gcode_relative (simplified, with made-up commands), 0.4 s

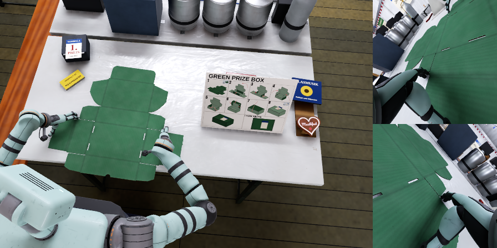R 488 -227 771, -7 -1 -100, 99 9 -7, 81, tips 12 -31 89, 18 110 89, 4 112 90. L 501 244 771, -5 4 -100, -77 63 7, 81, tips 13 31 89, 18 -110 89, 3 -111 90. Base. Camera 19 -377 2111, 40 4 -91, 15 -99 2

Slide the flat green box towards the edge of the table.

T1 G91 G1 X-41.3 Y-2.7 Z-0.3 A0.1 B-0.1 C4.2 S80.6
T1 M100 (middle) -0.8 -1.1 -0.3
T2 G91 G1 X-73.2 Y-3.1 Z-0.5 A0.2 B0.1 C3.9 S80.6
T2 M100 (middle) 0.1 0.5 1.0
